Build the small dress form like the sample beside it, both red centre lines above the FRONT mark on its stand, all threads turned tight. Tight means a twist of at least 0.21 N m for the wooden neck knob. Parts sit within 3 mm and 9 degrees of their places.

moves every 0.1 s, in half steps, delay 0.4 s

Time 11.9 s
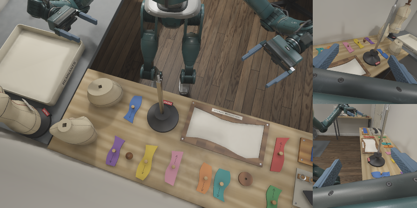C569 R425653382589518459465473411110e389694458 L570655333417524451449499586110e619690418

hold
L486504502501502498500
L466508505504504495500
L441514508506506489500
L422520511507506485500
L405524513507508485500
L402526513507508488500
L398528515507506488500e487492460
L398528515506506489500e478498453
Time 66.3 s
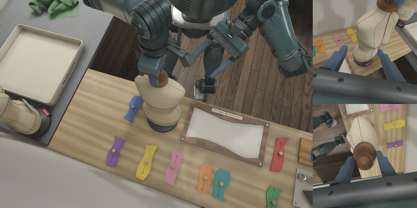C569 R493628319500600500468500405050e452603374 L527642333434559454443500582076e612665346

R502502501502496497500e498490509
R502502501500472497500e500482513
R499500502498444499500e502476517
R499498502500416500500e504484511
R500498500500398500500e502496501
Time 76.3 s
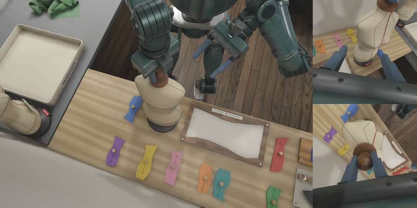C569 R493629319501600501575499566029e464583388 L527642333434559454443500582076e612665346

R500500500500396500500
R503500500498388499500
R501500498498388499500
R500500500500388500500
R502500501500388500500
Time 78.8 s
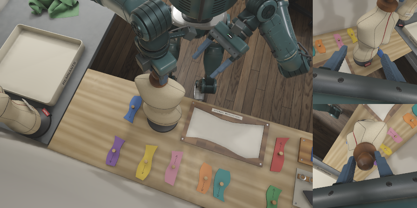C569 R493629319501600501563500423042e452599377 L526642333434559454443500582076e612665346

R497502500502592501500e504484511
R497502500502608501500
R497502500502612501500
R497502500502612501500
R496502502502616501500e509482512
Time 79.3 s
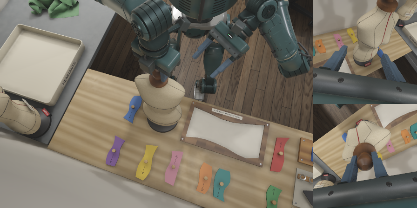C569 R493628319501600501574500433030e452598377 L527642333434559454443500582076e612665346

R496502502502616501500
R496502502504614501500
R496502502504614501500
R496502502503614500500e513480512
R496502502503612500500
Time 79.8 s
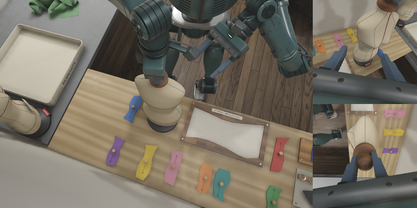C569 R493628319501600500491500400030e454594380 L527642333434559454443500582076e612665346

R496502502503614500500
R496502502503614500500
R498502503503614500500e515482514
R498502503503614500500
R498502503503614500500e505492506
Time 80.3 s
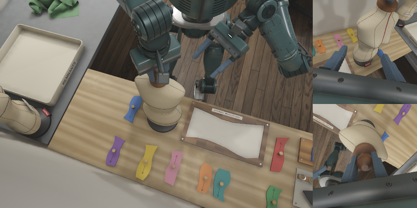C569 R493629319501600501406501467030e457589383 L527642333433559454443500582076e612665346

R498502503500614500500e496502499
R498502503502612501500
R498502503503614500500e498502499
R498502503503614500500e494504498
R499502502503614500500
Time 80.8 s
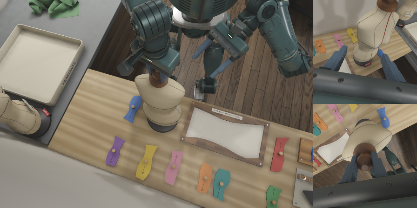C569 R493629319501600501424500565030e460585386 L527642333434559454443500582076e612665346

R499502502502614501500e503498500
R499502502502610501500
R499502502503598500500
R497502500503582500500
R497502500503550500500
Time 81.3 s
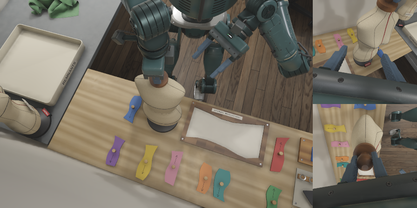C569 R493629319501600500519499598030e460585386 L527642333434559454443500582076e612665346

hold
hold
hold
R497502500501466498513
R497502500501428498500
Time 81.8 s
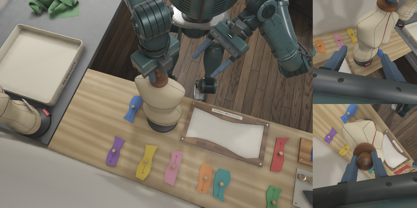C569 R493629319500600500578499563030e463583388 L527642333434559454443500582076e612665346

R497502500501404498500
R499502502501392498500
R499502502500386500500
R499502502500384500500
R500500500501386498500
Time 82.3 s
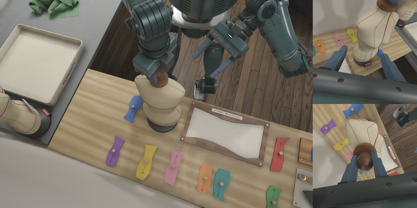C569 R493629319501600501553499585030e461584387 L527642333434559454443500582076e612665346

R501500498500386500500
R501500498498388499500
R500500500498388499500
R500500500500388500500e493512492
R502500501500386500500
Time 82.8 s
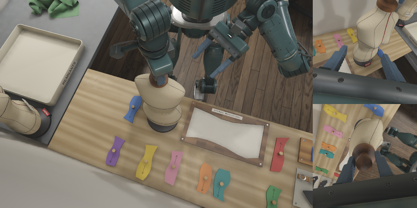C569 R492629319501600501463499593043e456590383 L526642333434559454443500582076e612665346

R502500501500390500500
R500500500498390499500
R500500500498388499500
R500500500498388499500
R500500500500388500500e498512493
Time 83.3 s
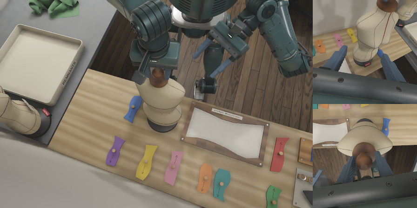C569 R493629319501600501401501515043e454594380 L526642333434559454443500582076e612665346

R500500500500386500500
R501500498500386500500e503500500
R500500500498388499500
R502500501498388499500e500502500
R500502500500390500500e502498501
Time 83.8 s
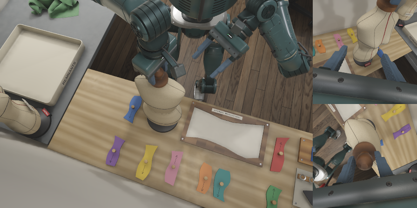C569 R492629319501600501446502416043e452598377 L526642333434559454443500582076e612665346

R500500500500388500500
R500498500498390499500e500496503
R498500499498400499500
R500498500500422500473
R500502500500484500500e500498500
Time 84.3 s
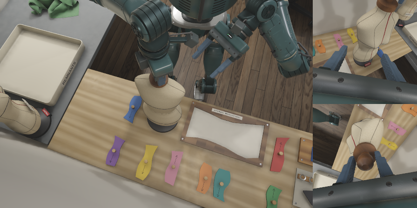C569 R493629319501600501545501411043e452599377 L526642333434559454443500582076e612665346

R500502500500548500500
R500500500500590500500
R499500502502608501500
R499500502502614501500e509482512
R499500502502612501500
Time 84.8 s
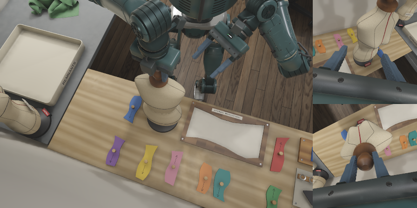C569 R493629319501600501587500451033e452599377 L526642333434559454443500582076e612665346

R499500502502612501500
R499500502503612500500
R499500502503612500500e512480511
R498500503503612500500
R498500503503612500500
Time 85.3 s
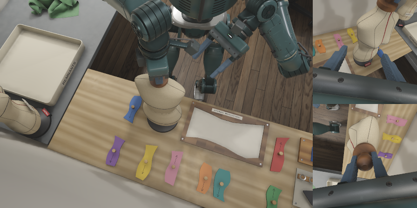C569 R493629319501600500502500400030e453595379 L527642333434559454443500582076e612665346

R498500503503612500500
R498500503503614500500
R499500502503614500500e517482511
R496500502503612500500
R496500502501612498500
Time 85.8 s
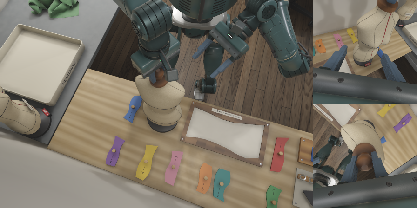C569 R493629319501600500415500447029e455591382 L527642333434559454443500582076e612665346

R496500502501614498500
R497500500501612498500e508492506
R497500500502612501500e502500501
R497500500502612501500
R496500502502614501500e498500499
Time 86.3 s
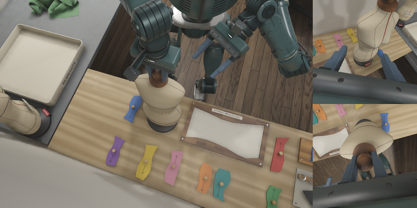C569 R493629319501600501412500547029e459587385 L527642333434559454443500582076e612665346

R496500502502612501500e492506497
R496500502503612500500
R496500502503612500500
R496500502503602500500
R496500502503584500500
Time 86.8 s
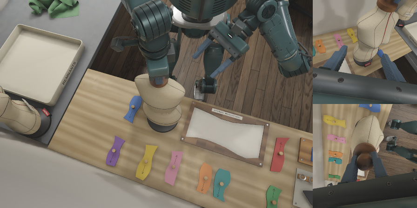C569 R493629319501600501496499600029e460585386 L527642333434559454443500582076e612665346

R496500502503550500500
hold
hold
hold
R499500502500500500500
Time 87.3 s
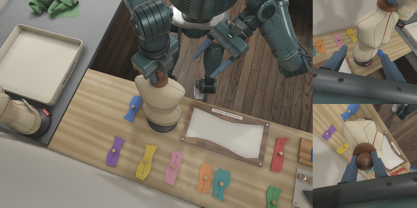C569 R493629319501600500572499569030e462583388 L527642333434559454443500582076e612665346

hold
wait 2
R497500500503474500513
R496500502502444501500
R497500500500418500500
R500500500498400499500
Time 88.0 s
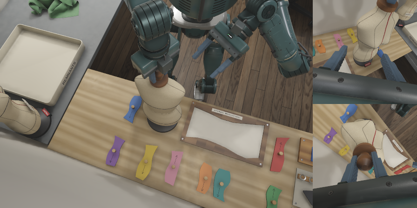C569 R493629319501600500578499563029e463583388 L527642333434559454443500582076e612665346

R500500500498392499500
R500500500500390500500
R500500500500390500500
R501500498500388500500e490514490
R502500501500390500500
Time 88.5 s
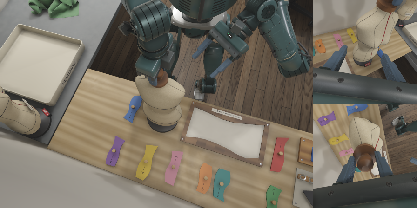C569 R492629319501600501542499591042e460586386 L526642333434559454443500582076e612665346

R502500501498390499500
R500502500498390499500
R500500500500392500500
R501500498500392500500
R500500500498390499500e493512492
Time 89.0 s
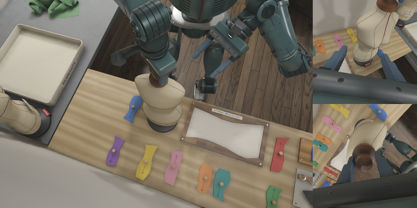C569 R493629319501600501436499577042e456590383 L526642333434559454443500582076e612665346

R500500500498390499500
R500500500498390499500
R500500500500390500500
R500500500500390500500
R502500501500390500500
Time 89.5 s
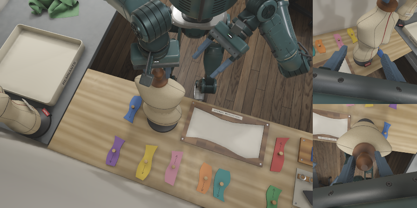C569 R493629319501600501401501486042e453595380 L527642333434559454443500582076e612665346

R500500500498390499500e498506496
R500502500498390499500e500494503
R500500500498390499500
R502500501500390500500e501500498
R500500500500390500500e502498501
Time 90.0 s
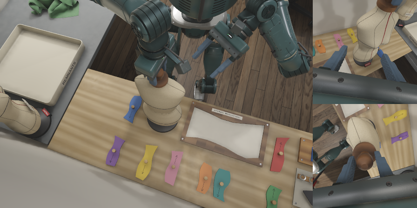C569 R493629319501600501460502409042e452599377 L526642333434559454443500582076e612665346

R500498500498390499500
R500500500498392499500e502498501
R498502499499390502500
R500500500499392502500
R502500501500410500500e499506494
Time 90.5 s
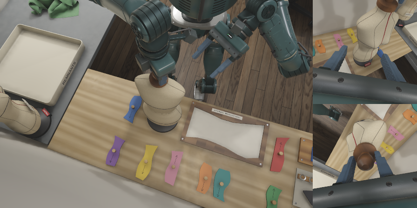C569 R493629319501600501557501418042e452599377 L526642333434559454443500582076e612665346

R500500500500440500473
R500500500500498500500
R500500500500554500500
R498500499500590500500
R498500499500606500500
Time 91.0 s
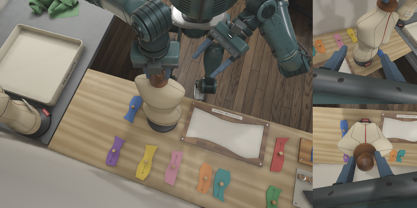C569 R493629319501600501600499500042e451600376 L526642333434559454443500582076e612665346

R498500499500612500500e504482511
R497500498502614501500
R496500499502612501500
R496500499502614501500e506482512
R494500501502614501500
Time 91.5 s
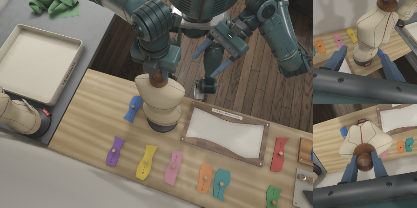C569 R493629319501600501593500464030e452599377 L527642333434559454443500582076e612665346

R494500501502614501500
R494500501503614500500
R493500502503614500500e513482512
R495500504504614501500
R495500504504612501500
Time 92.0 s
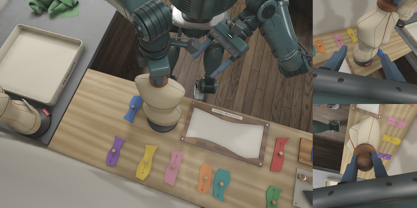C569 R493629319501600500506500400030e453594380 L527642333434559454443500582076e612665346

R496500502503614500500
R496500505503614500500e515480514
R496500505503614500500
R498500503503614500500
R498500503503614500500
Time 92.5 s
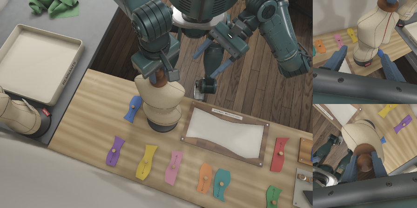C569 R493629319501600501417501445030e456590383 L527642333434559454443500582076e612665346

R498500503502614501500e505494504
R498500503502614501500e497500500
R499500504503612500500e496502499
R499500504503612500500e497502500
R499500504502612501500e498502499
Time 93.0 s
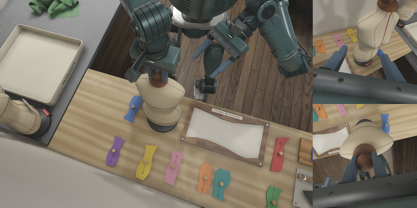C569 R493629319501600501406501535030e460586386 L527642333434559454443500582076e612665346

R500500503502600501500
R499500502503584500500e500502497
R499500502503550500500
hold
hold
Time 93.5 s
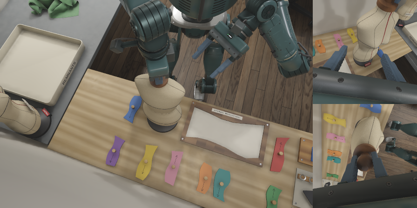C569 R493629319501600500493500600030e459586386 L526642333434559454443500582076e612665346

hold
R500500500503478500513
R500500500503450500500
R500500500501424498500
R500500500500410500500
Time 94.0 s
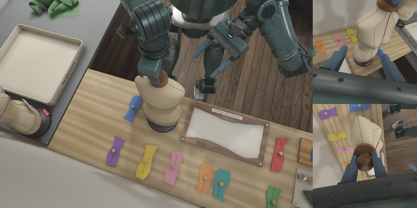C569 R493629319501600500532499595030e459586386 L527642333434559454443500582076e612665346

R499500502500418500500
R502500501500442500473
R502502501500494500500
R500502500500544500500
R499500502502566501500
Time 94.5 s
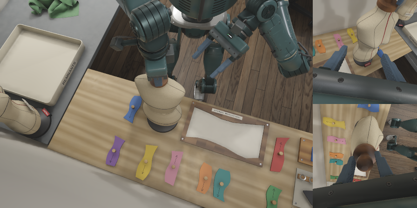C569 R492629319501600501482499598043e457588384 L526642333434559454443500582076e612665346

R498500503502568501500
R499500502500546500500
hold
hold
hold
